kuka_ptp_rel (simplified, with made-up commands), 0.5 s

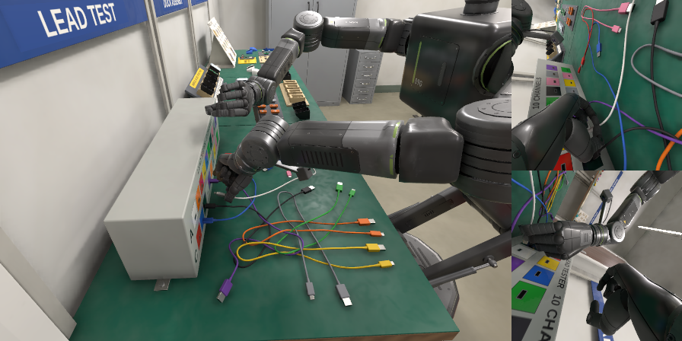R joints 101 13 -116 75 92 32 -71, 660 127 207, 89 45 1, -44 87 23, 10, tips 18 29 106, 17 65 108, 6 44 74, -10 40 66, -21 39 60. L joints 94 45 -101 81 -76 38 108, 630 205 29, 51 12 -85, -4 99 12, 0, tips 18 -39 107, 20 -51 108, 7 -45 63, -10 -43 56, -22 -42 51. Torso joints 221. Base. Camera 571 688 431, -2 -83 -56, -100 4 -2

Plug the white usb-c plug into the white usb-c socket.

R: GRIP(9.9)
L: PTP_REL {A1 1.51, A2 -2.22, A3 -1.98, A4 -1.83, A5 -4.23, A6 0.23, A7 3.66}
